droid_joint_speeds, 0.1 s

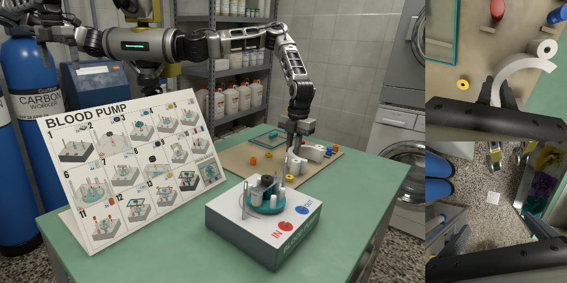R joints 122 52 -90 128 -59 98 -102, 295 -171 314, 0 0 -100, 0 100 0, 110. L joints 70 119 -103 99 96 -58 -52, 148 606 49, 0 0 -100, 48 88 0, 17. Torso joints 475. Base. Camera 1026 580 440, -88 -26 -40, -29 96 1

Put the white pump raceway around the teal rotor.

[-0.01, -0.01, -0.01, -0.02, -0.01, 0.00, 0.00, 0.00, -0.08, -0.03, 0.42, 0.24, -0.06, -0.31, 0.34, 1.00, 0.000, 0.000, 0.000, 0.00]
